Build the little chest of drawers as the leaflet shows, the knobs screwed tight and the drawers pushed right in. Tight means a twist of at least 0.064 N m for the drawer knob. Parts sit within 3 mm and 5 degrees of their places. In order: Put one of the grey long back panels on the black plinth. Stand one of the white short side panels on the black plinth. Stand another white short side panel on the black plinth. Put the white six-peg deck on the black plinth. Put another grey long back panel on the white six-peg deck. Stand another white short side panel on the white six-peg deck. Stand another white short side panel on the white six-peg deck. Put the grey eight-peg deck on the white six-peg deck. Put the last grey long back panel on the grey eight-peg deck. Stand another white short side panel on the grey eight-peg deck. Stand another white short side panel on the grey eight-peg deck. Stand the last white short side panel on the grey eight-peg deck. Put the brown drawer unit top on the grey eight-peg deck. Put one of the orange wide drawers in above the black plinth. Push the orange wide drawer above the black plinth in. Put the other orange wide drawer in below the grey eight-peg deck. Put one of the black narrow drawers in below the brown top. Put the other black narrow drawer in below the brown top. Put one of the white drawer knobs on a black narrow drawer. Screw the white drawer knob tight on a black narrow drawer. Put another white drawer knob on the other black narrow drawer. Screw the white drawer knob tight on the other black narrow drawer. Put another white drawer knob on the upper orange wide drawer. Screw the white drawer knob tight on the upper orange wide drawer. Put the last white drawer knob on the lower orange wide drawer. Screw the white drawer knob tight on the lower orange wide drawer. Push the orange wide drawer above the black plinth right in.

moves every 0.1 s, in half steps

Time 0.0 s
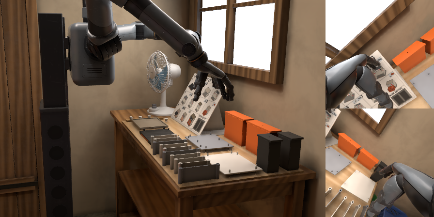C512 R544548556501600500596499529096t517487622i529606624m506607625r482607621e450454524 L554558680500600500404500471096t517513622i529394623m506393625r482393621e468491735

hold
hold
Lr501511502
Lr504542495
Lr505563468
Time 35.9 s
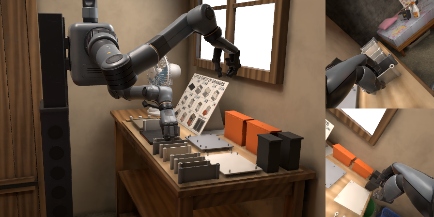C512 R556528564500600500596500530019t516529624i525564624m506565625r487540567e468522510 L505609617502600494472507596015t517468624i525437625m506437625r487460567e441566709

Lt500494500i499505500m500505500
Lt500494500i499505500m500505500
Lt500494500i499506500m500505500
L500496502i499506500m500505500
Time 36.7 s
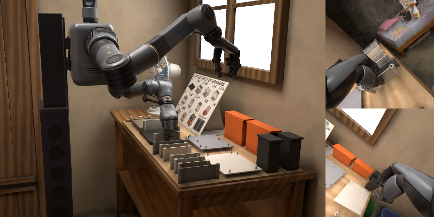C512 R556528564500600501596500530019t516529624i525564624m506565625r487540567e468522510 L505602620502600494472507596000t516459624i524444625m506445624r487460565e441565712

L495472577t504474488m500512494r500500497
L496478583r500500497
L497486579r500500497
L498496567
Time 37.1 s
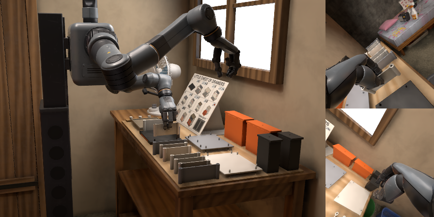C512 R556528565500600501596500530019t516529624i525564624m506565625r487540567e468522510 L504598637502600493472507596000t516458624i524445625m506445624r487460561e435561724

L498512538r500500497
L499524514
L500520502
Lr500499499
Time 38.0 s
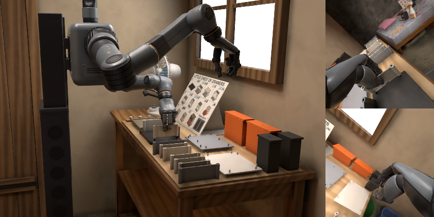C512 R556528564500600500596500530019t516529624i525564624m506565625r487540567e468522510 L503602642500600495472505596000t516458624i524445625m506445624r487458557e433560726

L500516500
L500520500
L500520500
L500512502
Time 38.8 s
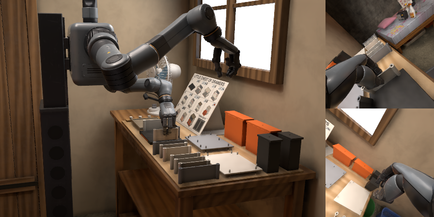C512 R556528564500600500596500530019t516529624i525564624m506565625r487540567e468522510 L503606642500600495472505596000t516458624i524445625m506445624r487458557e433560726

Lt501493498i500504499m500503499
Lt500501500i500499500m500499500
Lt500501500i500499500m500499500
Lt500501500i500498500m500498500
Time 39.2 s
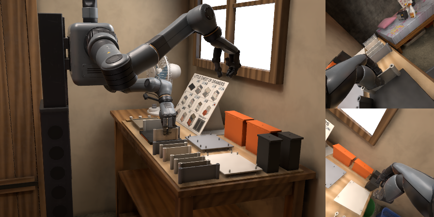C512 R556528564500600500596500530019t516529624i525564624m506565625r487540567e468522510 L503606642500600495472505596000t516460624i524443625m506444625r487458557e433560725

Lt500502500i500498500m500498500
Lt500507500i501494500m500494500r500501502
Lt500512499i501490500m500489500r500501505
Lt500515500i501486500m500485500r500502506
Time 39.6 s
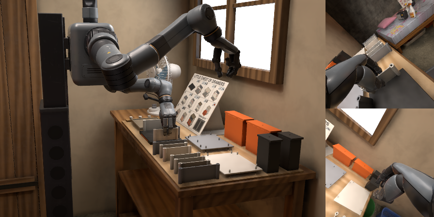C512 R556528564500600500596500530019t516529624i525564624m506565625r487540567e468522510 L503606642499600495472505596014t516467624i525437625m506437625r487459559e433560725

Lt500517500i501484500m500484500r500501506
Lt500515500i501487500m500487500r500500505
Li501493500m500493500r500500503
Lm500498500r500500502
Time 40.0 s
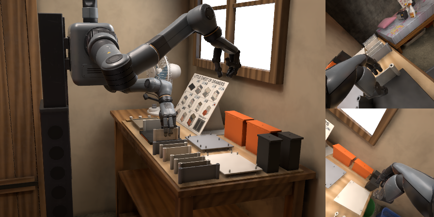C512 R556528564500600500596500530019t516529624i525564624m506565625r487540567e468522510 L503606642499600495472505596047t516484624i526421625m506421625r487460565e433560725

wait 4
Lt501500500
hold
hold
L500494500
L500474500
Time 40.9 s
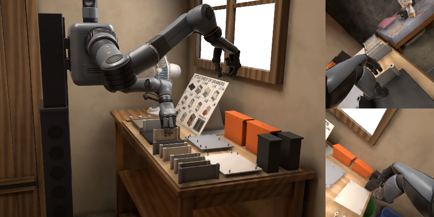C512 R556528564500600500596500530019t516529624i525564624m506565625r487540567e468522510 L503606642499600495472505596050t517487624i527420625m506420625r487460567e433560726

L500452500
L498444502
L500448502
L500470500
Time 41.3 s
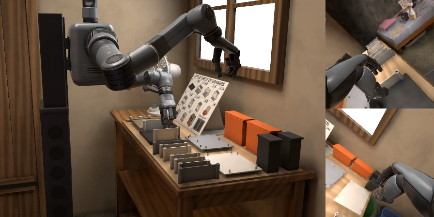C512 R556528564500600500596500530019t516529624i525564624m506565625r487540567e468522510 L504595642500600495472505596050t517487624i527420625m506420625r487460567e435558727

hold
hold
L500500500
B496500506
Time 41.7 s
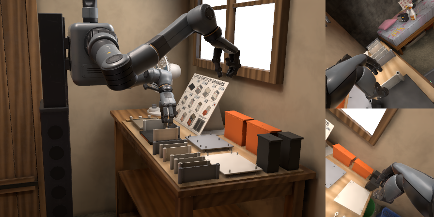C512 R556528564500600500596500530019t516529624i525564624m506565625r487540567e468522510 L504594642499600495472505596050t517487624i527420625m506420625r487460567e435558728

B490500517
B483500530
R495496503 B477499541
L496498501 B470499552
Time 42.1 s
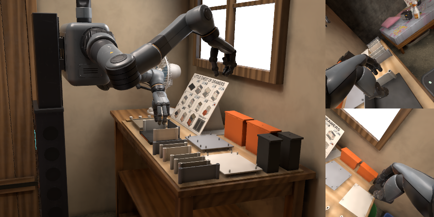C512 R554528576500600501592500539019t516529624i525564624m506565625r487540567e470522512 L494594648500600495463505593050t517487624i527420625m506420625r487460567e421558727

L498498502 B465498560
L498498502 B461498566
R498498500 B457497572
B455497576
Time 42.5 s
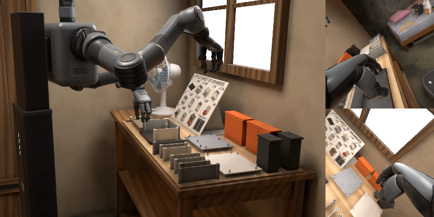C512 R546528596500600500584500554019t516529624i525564624m506565625r487540567e475522520 L474594657501600495447505585050t517487624i527420625m506420625r487460567e385558721

B453496579
R498500500 B454496578
B455496575
B457497569
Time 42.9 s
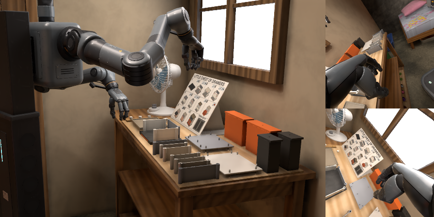C512 R530527621500600500569500573019t516529624i525564624m506565625r487540567e480522530 L446594663502600495428505570050t517487624i527420625m506420625r487460567e345558703

B460497563
B464498558
R502500498 B470498550
B476498540
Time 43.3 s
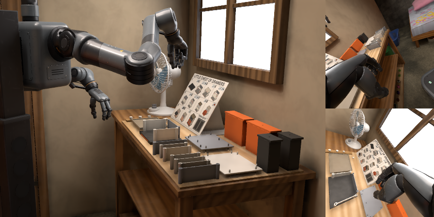C512 R514527636500600500555500584019t516529624i525564624m506565625r487540567e482522538 L424594662503600496417505556050t517487624i527420625m506420625r487460567e317558684

B483499529
R504502501 L504502501 B489499516
R504502499 B495499504
B495499493
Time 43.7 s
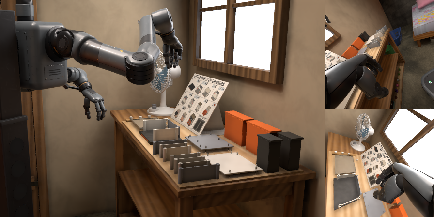C512 R509527639500600500550500587019t516529624i525564624m506565625r487540567e481522540 L417594661503600496414505551050t517487624i527420625m506420625r487460567e309558676

L502500500 B488499478
R499500496 B480500462
L498496491 B473501446
B466502433
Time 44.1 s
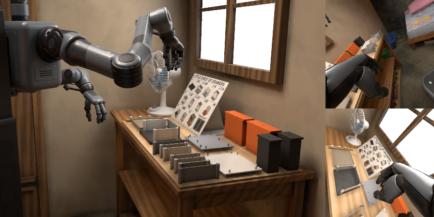C512 R509528620500600500557500582019t516529624i525564624m506565625r487540567e472522522 L420594649503600495419505558050t517487624i527420625m506420625r487460567e314558674

R499498494 B462502426
B461503423
R498498500 L500500500 B461503423
B462503427
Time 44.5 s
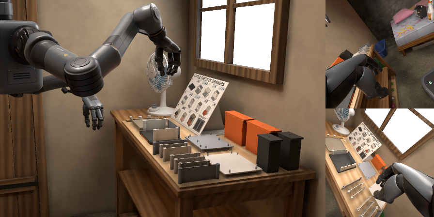C512 R502528567500600501575500566019t516529624i525564624m506565625r487540567e447522486 L423594618502600495435505576050t517487624i527420625m506420625r487460567e324558669

B465502435
B470502445
R501500506 L499500504 B478501458
B486501473
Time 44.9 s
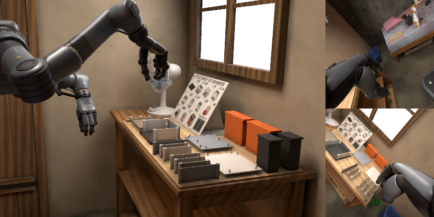C512 R491527537500600501584499554019t516529624i525564624m506565625r487540567e422523463 L420594598501600495448505585050t517487624i527420625m506420625r487460567e332558663

L503502507 B495501489
R505502507 B504501492
L501502504 B512501482
B521500464
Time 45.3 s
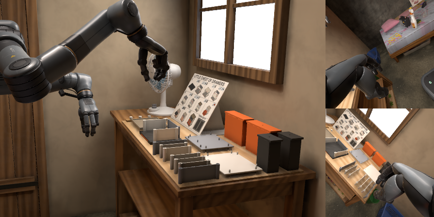C512 R492527532500600500587500550019t516529624i525564624m506565625r487540567e419522460 L424594597501600495451505587050t517487624i527420625m506420625r487460567e337558664

R503502497 L502500498 B529499449
L505500497 B535499438
L505502497e499506494 B539498432
B541498428
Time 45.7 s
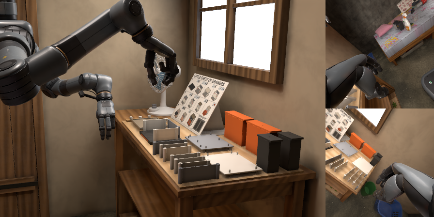C512 R499528510500600500595500533019t516529624i525564624m506565625r487540567e413522454 L444594586500600495469505595050t517487624i527420625m506420625r487460567e368558668

R498498500 B541498427
B539498431
R498500498 B536498437
B531499446
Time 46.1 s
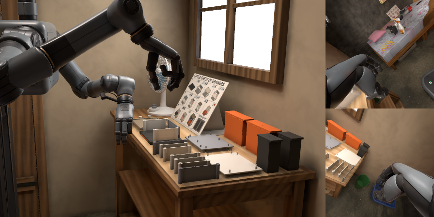C512 R501528488500600501599500515019t516529624i525564624m506565625r487540567e405522448 L461594573499600495486505599050t517487624i527420625m506420625r487460567e405558667

B523499460
R497498503 B515500474
L495498503 B506500489
R497496503
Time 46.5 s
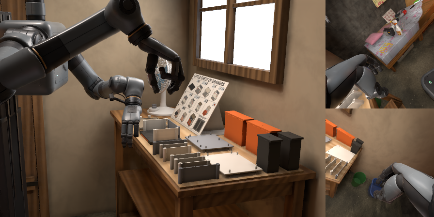C512 R501528477500600501600500506019t516529624i525564624m506565625r487540567e402522445 L468594565498600495495505600050t517487624i527420625m506420625r487460567e421558664

L497498503
hold
hold
hold
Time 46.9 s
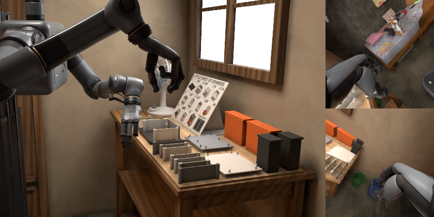C512 R501528478500600500600500507019t516529624i525564624m506565625r487540567e402522445 L468594566498600495494505600050t517487624i527420625m506420625r487460567e420558664

hold
hold
hold
R500506500e500506500 L500506500e500506500
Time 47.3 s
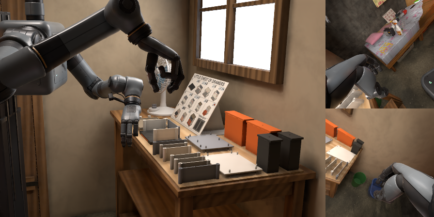C512 R501528478500600500600500507019t516529624i525564624m506565625r487540567e402522445 L467594566498600495494505600050t517487624i527420625m506420625r487460567e420558664

R500518500e500518500 L500518500e500518500
R500532500e500532500 L500532500e500532500
R500542500e500540500 L500542500e500540500
R500550500e498546502 L500550500e498544500
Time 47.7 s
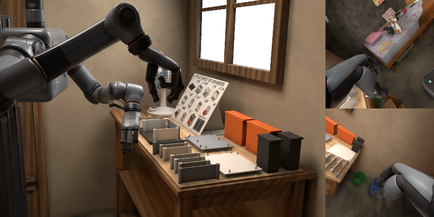C512 R501536478500600500600500507019t516529624i525564624m506565625r487540567e402528446 L467602566498600495494505600050t517487624i527420625m506420625r487460567e420564664

R500552500e498548502 L500552500e496544499
R500542500e500542500 L500542500e500540500
R500538502e500538500 L500538500e502540500
R500538502e500540500 L500538500e500542500
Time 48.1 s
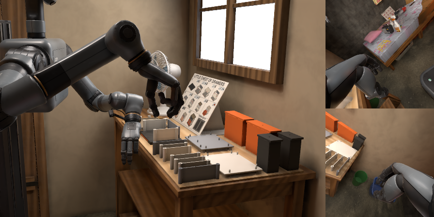C512 R501544478500600500600500507019t516529624i525564624m506565625r487540567e402538446 L467611566498600495494505600050t517487624i527420625m506420625r487460567e419574664

R500540500e500542500 L500540500e500542500
R500542500e500542500 L500540500e500542500
R500542500e500542500 L500540500e500542500
R500542500e500542500 L500542500e500542500
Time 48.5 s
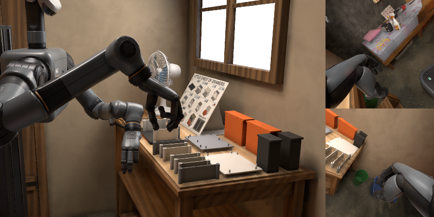C512 R501553478500600500600500507019t516529624i525564624m506565625r487540567e402547446 L467620566498600495494505600050t517487624i527420625m506420625r487460567e419583664

R500542500e500542500 L500544500e500542500
R500540500e500542500 L500542502e500542500
R500540500e500542500 L500540500e500542500
R500540500e500540500 L500540500e500540500
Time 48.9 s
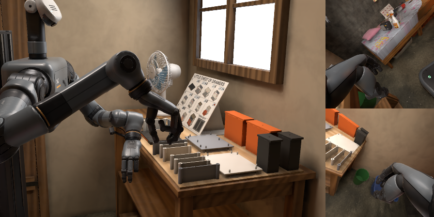C512 R501564478500600500600500507019t516529624i525564624m506565625r487540567e402556446 L467630566498600495494505600050t517487624i527420625m506420625r487460567e419592664

R500534500e502538500 L500534500e502538500
R500522500e504528499 L500522500e504532501
Le502518500
hold
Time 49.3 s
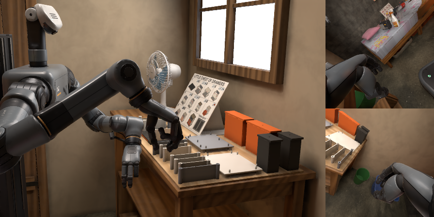C512 R501568478500600500600500507019t516529624i525564624m506565625r487540567e402562445 L468634566498600495494505600050t517487624i527420625m506420625r487460567e420599664

hold
hold
hold
R522496521500498500500t501498500i500502500m500502500 L517480508500488500500
R548490543502498500500t501492500i501508500m500508500 L536454514500476502500
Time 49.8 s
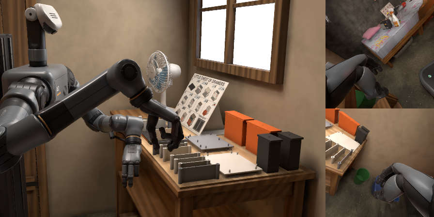C512 R502567480500600501600500508020t516528624i525565624m506565625r487540567e404560445 L469632567499600495491505599050t517487624i527420625m506420625r487460567e420598664

R567486558502498500500t500487500i501513500m500513500 L551438519500470502500
R578486566502496498500t500487499i501513500m500512499e576444508 L559430521500466502500
R582482567502496498500e591470522 L561426522500462502500
R582482567504496499500t500496500m500503500 L559424521500462502500
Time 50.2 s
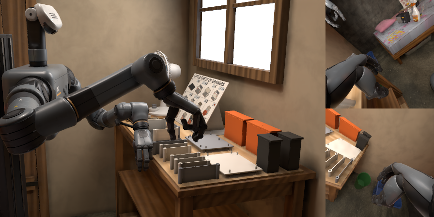C512 R518564493499600502600501510048t517515623i526579625m506579624r487540567e421550447 L481617571498600494466505594050t517487624i527420625m506420625r487460567e424596664

R583488569 L559424521500462500500
R583496571503496497500 L559426521500462500500
R581510571503494497500 L559426521500462502500
R577526568502494498500 L559426521500464502500
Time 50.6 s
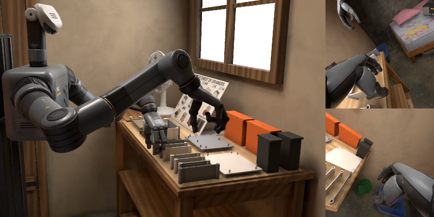C512 R536563508499600504599500513050t517513624i527580624m506580625r487540567e442553458 L494601576499600494440504580050t517487624i527420625m506420625r487460567e432592662

R574542565502496498500 L561426522500464500500
R570554562 L560430523500462500500
R567564560502496498500 L559444521500462502500
R565568557 L561460522500462502500
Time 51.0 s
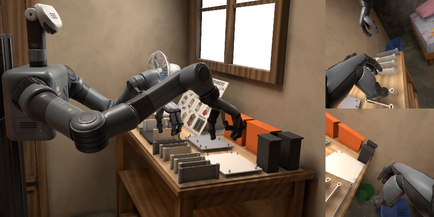C512 R551574521498600505599501516050t517513624i527580624m506580625r487540567e454557471 L507586581500600493420504560050t517487624i527420625m506420625r487460567e441586658

R566570555503496497500 L561476522500462500500
R564570555 L559488521500462500500
R563570557502498498500 L559502521500462500500
R564570555502496498500 L559514521500462500500
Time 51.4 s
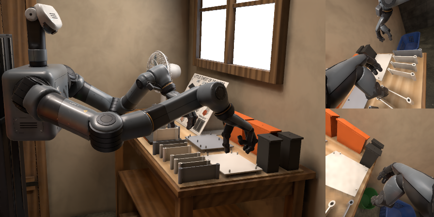C512 R565589533498600506598500518050t517513624i527580624m506580625r487540567e463561486 L520583585500600493406503535050t517487624i527420625m506420625r487460567e446582654

R558566552 L561524522500464500500
R550562544 L561530522500464500500
R530554529500498498500 L559532521500462500500
R512544513 L559534521500462500500
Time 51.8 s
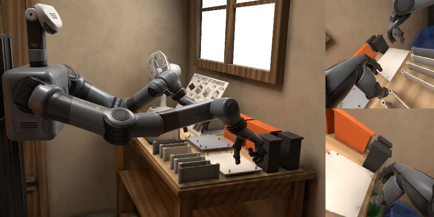C512 R576602542498600507598500520050t517513624i527580624m506580625r487540567e468561502 L534589591501600494400501507050t517487624i527420625m506420625r487460567e449581650

R502526502 L559534521500462500500
L559534519500462500500
L559534521500462502500
L559534521500464500500
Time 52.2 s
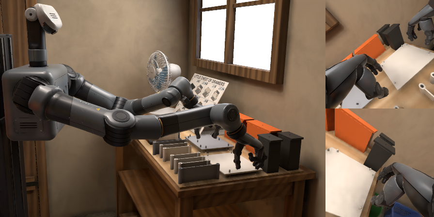C512 R576605542499600507598500521050t517513624i527580624m506580625r487540567e468563502 L546597595501600494402500478050t517487624i527420625m506420625r487460567e453579643

R500500500 L557534521500466500500
L550536517500468500500
R500500500 L532538511500478500500
L513540505
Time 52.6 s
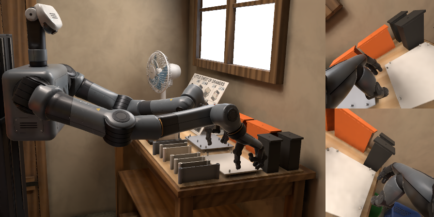C512 R576605542499600507598499520050t517513624i527580624m506580625r487540567e468563502 L556605599501600494410499457050t517487624i527420625m506420625r487460567e456575635

L504526501500498498500
L500510500
hold
hold
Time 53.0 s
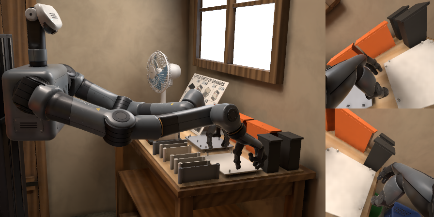C512 R576605542499600507598499521050t517513624i527580624m506580625r487540567e468563502 L557608599502600495410500456050t517487624i527420625m506420625r487460567e456576634

R498506500 L498506502
R498514500500502498500 L498516502
R498524500 L498524500
R498530500 L498530498500502502500
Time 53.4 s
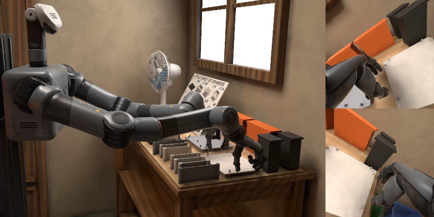C512 R576608542500600507598499520050t517513624i527580624m506580625r487540567e467565502 L556611599502600495410500456050t517487624i527420625m506420625r487460567e455578634

R500530502 L500528500
R500524502 L500522500500500500500
R498514502 L500514498
R497506503 L501508496
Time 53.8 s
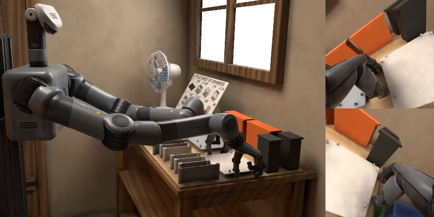C512 R575613542500600507598499520050t517513624i527580624m506580625r487540567e466567503 L556617599501600495410499457050t517487624i527420625m506420625r487460567e454579634

R499502506 L501502494
R498500508 L502500492
R498500508 L502500490
R498500510 L502500490i500500499
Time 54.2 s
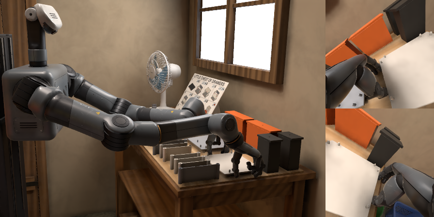C512 R575614543500600507598499519050t516513624i527580624m506580625r487540567e466567503 L557617598502600495410499456050t517487624i527420625m506420625r487460567e455579632

L502500490e502494500
R498498510502498500500
R498494510506498501500 L500494492494502499500m500499500
R498490508509498504500t502501500 L500490492489502495500
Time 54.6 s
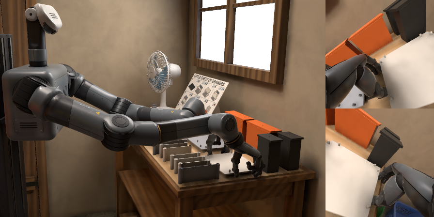C512 R575613543500600508598499519050t516513624i527580624m506580625r487540567e466567503 L557617598502600494410499456050t516487624i527420624m506420624r487460567e455578633

R498486508515498505500 L499484494483502494500
R498482508518498504500i500499501 L499482496481502494500
R498486508514498503500 L499484494i500500501
Rt502500500i500499500 L500492492t502500500
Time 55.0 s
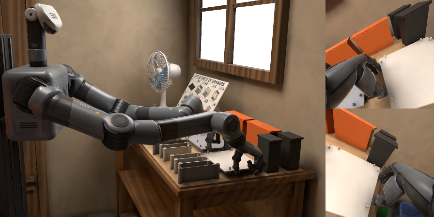C512 R575611543497598518598500519050t516514624i527580625m506580625r487540567e467566503 L557614598505599484410498456051t516487624i527420624m506419624r487460567e453580636

hold
hold
Rt502500500i500499500
R495492511t503500500 L500492492
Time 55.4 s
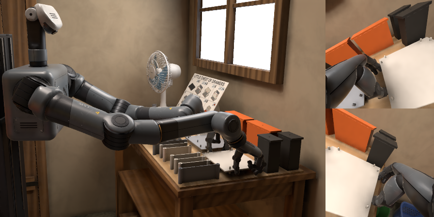C512 R575611543496598519598500519050t516514624i527580625m506580625r487540567e467566503 L557614598505599484410498456050t516486624i527420625m506419624r487460567e453580636

R493474513 L497474495t502500500
R490454518e503486486 L494452501i500501499
R477442538e500486480 L479440520
R461438557 L465438539t503500500
